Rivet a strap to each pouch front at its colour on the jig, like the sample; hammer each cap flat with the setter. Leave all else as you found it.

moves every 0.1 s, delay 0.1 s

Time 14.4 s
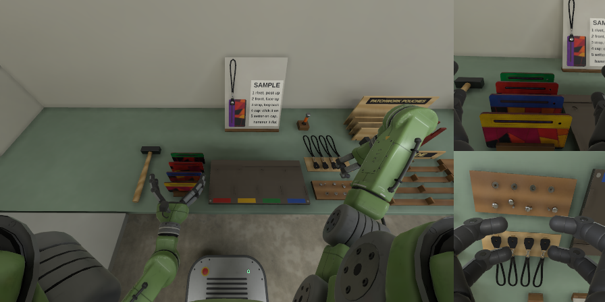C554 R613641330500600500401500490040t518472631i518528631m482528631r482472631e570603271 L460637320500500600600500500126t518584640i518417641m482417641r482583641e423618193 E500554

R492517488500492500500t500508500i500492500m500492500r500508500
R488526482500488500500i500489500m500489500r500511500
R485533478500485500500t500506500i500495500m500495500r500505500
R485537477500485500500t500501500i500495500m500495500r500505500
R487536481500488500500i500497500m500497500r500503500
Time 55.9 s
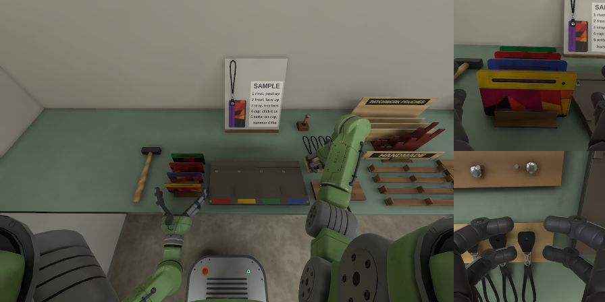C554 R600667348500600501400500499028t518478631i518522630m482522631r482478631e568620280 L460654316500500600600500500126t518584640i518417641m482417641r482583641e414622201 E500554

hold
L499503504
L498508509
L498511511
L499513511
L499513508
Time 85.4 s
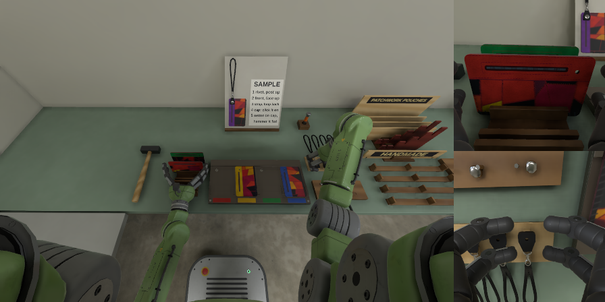C554 R600664348500600500400500500028t518478631i518522630m482522631r482478631e568618280 L459659345500499600600500500126t518584641i518416641m482416641r482584641e446637209 E500554

Lt500491505i500509505m500508505r500493505
Lt500488506i500513506m500512506r500489506
Lt500490504i500512504m500512504r500489505
Lt500495501i500505501m500510502r500489502
Lt500502499i500503501m500502501r500497501
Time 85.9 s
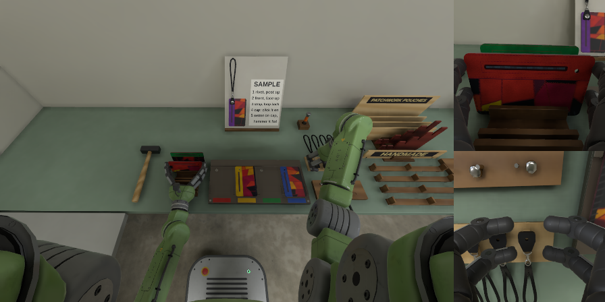C554 R600664348500600500400500500028t518478631i518522630m482522631r482478631e568618280 L459659345500499600600500500126t518575646i518425645m482425645r482576645e446637209 E500554

Lt500500499i500506503m500505503r500495502
Lt500499500r500496503
Li500504502m500504502
Lt500498501r500494502
Lm500503501r500494502
L500498499
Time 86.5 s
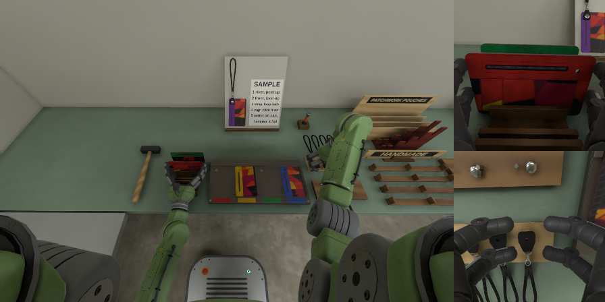C554 R600664348500600500400500500028t518478631i518522630m482522631r482478631e568618280 L459659345500499600600500500126t518577644i518425646m482425646r482576645e446637209 E500554

L499489499
L499478499t500498501
L500469499500499500500
L501464498
L504465497497496497500
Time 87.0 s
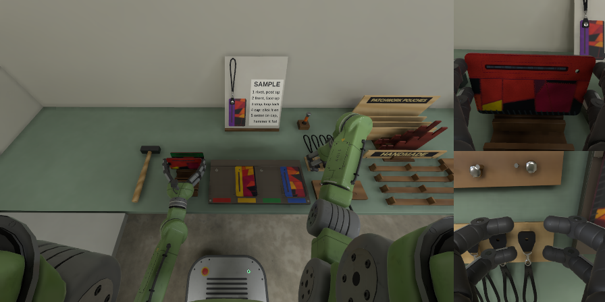C554 R600664348500600500400500500028t518478631i518522630m482522631r482478631e568618280 L459651344499500600600500501126t518576645i518425646m482425646r482576645e446635208 E500554

L507468496494493493500e480477505
L510476495492491491500t500497501e477490511
L511485494490490490500m500503501e479499517
L512491493489490490500i500503501e485504522
L512493493489489490500e492508526
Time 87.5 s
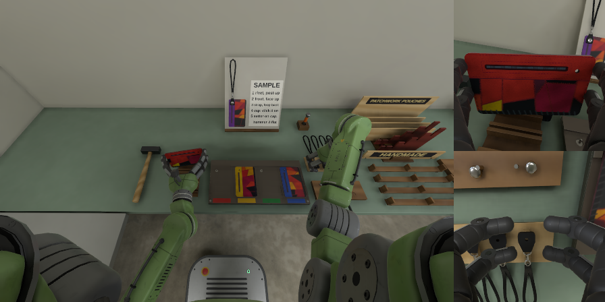C554 R600666348500600500400500500028t518478631i518522630m482522631r482478631e568619280 L463638342487513598598488514126t518576645i518425646m482425646r482576645e436628212 E500554

L512493492489489489500e500508528
L512493492489489489500i500504502
L512494493489489489500
L511495494489489489500
L511496495489488489500t500498501r500496502
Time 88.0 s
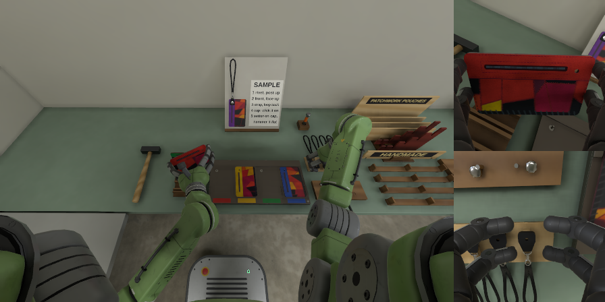C554 R600665348500600500400500500028t518478631i518522630m482522631r482478631e568618280 L470635338474536590589474537126t518576645i518424646m482424645r482575645e437631226 E500554

L511498495489488489500
L511500496489489489500
L511501496488489489500i500504501
L511501497488489489500
L511503498489489489500
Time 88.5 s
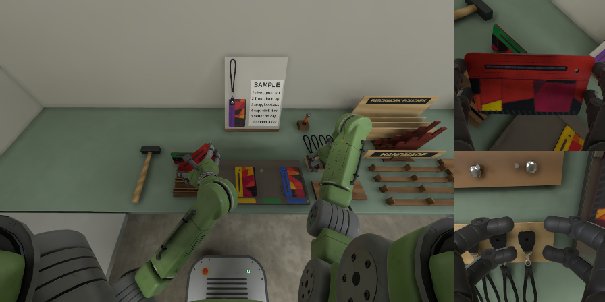C554 R600665348500600500400500500028t518478631i518522630m482522631r482478631e568618280 L476636336466559573573467560126t518576645i518425646m482424645r482576646e448629239 E500554

Re500501500 L511505499489489489500e518488519
L510506499489489489500
L510506499489489489500
L510507499489490489500
L510506500489490488500
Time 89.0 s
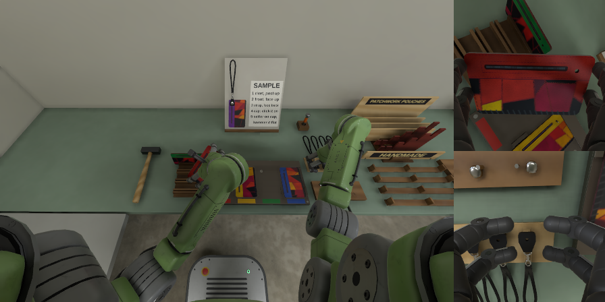C554 R600666348500600500400500500028t518478631i518522630m482522631r482478631e568620279 L482640335467579551551469580126t518576645i518425645m482424645r482576646e458625250 E500554

L510506500489489488500
L510507499489489489500
L510507499490490489500
L510506500490490489500
L510507500489489489500
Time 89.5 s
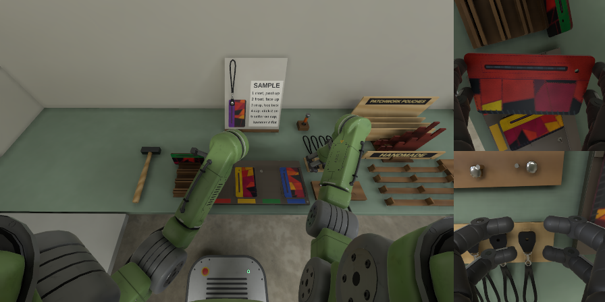C554 R600666348500600500400500500028t518478631i518522630m482522631r482478631e568620279 L489644334478593528528479594126t518576645i518425645m482424645r482576646e463619260 E500554

L509507499489489489500
L509508499490490489500r500496501
L508513500490490490500
L507518500491491491500
L505519499495495494500
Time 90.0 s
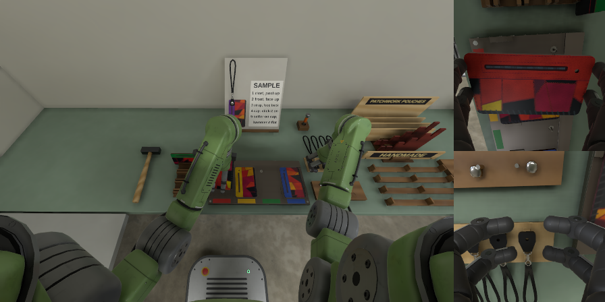C554 R600666348500600500400500500028t518478631i518522630m482522631r482478631e568619279 L495650334494600505505495600126t518576645i518425645m482424645r482576645e465617268 E500554

L501518499498498497500
L499511499
hold
hold
L497506499
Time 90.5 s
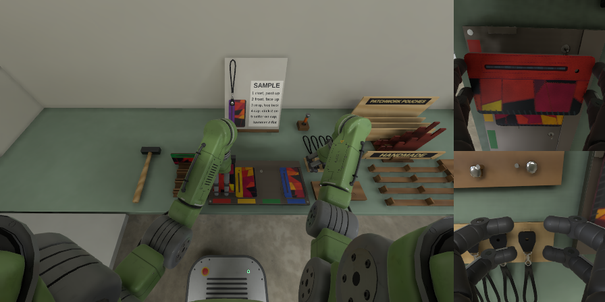C554 R600666348500600500400500500028t518478631i518522630m482522631r482478631e568619279 L497658334500600500500500600126t518576645i518425645m482424645r482576645e465622269 E500554

L495512499501500500500e497507496
L494516499e496507494
L494516499501499499500e496506494
L495514499e497506495
Re500499501 L497511499e499507498
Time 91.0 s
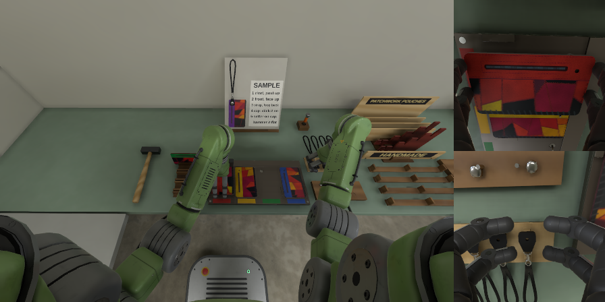C554 R600666348500600500400500500028t518478631i518522630m482522631r482478631e568619279 L495664334500600500499500600126t518576645i518425645m482424645r482576645e463625267 E500554

L499509499
L499507500
hold
L499500499
hold
